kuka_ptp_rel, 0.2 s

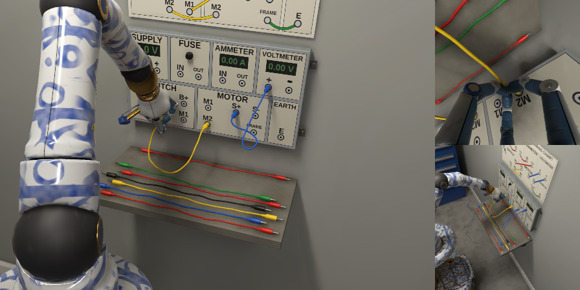R joints -25 35 -13 95 -7 17 -3, 678 133 955, 58 1 -82, 74 42 53, 0, tips 0 -3 133, 11 3 131, -9 4 132. Torso joints 520. Base. Camera -290 -312 1456, 85 25 -47, 30 -95 5

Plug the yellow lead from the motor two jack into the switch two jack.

PTP_REL {A1 0.01, A2 -0.12, A3 0.01, A4 -0.03, A5 -0.01, A6 0.14, A7 -0.03}
GRIP(0.0)
